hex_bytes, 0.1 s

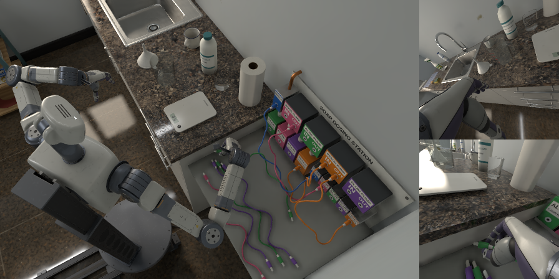R 3 1321 694, -45 89 11, 27 2 96, 3, tips 15 33 124, 16 58 125, 6 44 70, -10 40 61, -21 40 55. L -526 1104 903, 0 100 0, -47 0 -89, 96, tips 15 12 123, 21 -106 124, 4 -106 125, -13 -107 122, -28 -104 102. Base. Camera 1375, -4 87 50, 100 4 0

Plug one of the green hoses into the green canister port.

8297C27767F08AF926FFF8008008008008008008028007F48008008007F87FD7E9800800800800800800000800800800800800800800800800800800800800800800800800800
